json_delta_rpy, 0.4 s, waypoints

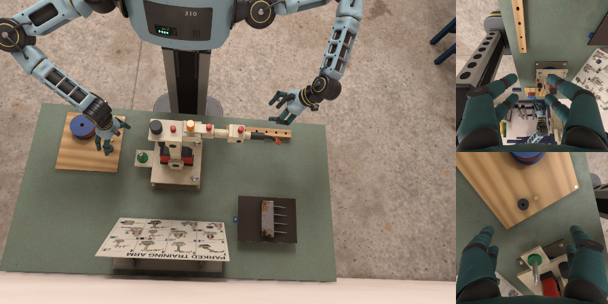R 356 -243 145, 1 1 -100, -87 49 0, 112, tips 18 -66 131, 19 66 131, -19 66 131, -19 -66 131. L 275 352 320, 0 -50 -86, 100 0 0, 44, tips 18 31 131, 19 -30 131, -19 -31 131, -19 30 131. Base. Camera 797 96 1325, -33 9 -94, -5 99 11

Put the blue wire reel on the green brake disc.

{"right": {"position": {"x": -77.7, "y": -156.9, "z": -62.8}, "rotation": {"roll": -0.6, "pitch": 0.5, "yaw": -0.5}, "thumb": {"thumb_x": 0.0, "thumb_y": 0.5, "thumb_z": -0.6}, "index": {"index_x": 0.0, "index_y": -0.4, "index_z": -0.3}, "ring": {"ring_x": 0.0, "ring_y": 0.3, "ring_z": -0.3}}, "left": {"position": {"x": 0.2, "y": -0.3, "z": -0.1}, "rotation": {"roll": 0.1, "pitch": 0.0, "yaw": 0.0}, "thumb": {"thumb_x": 0.0, "thumb_y": -0.2, "thumb_z": 0.0}, "index": {"index_x": 0.0, "index_y": -0.3, "index_z": 0.0}, "middle": {"middle_x": 0.0, "middle_y": -0.3, "middle_z": 0.0}, "ring": {"ring_x": 0.0, "ring_y": 0.3, "ring_z": 0.0}}}
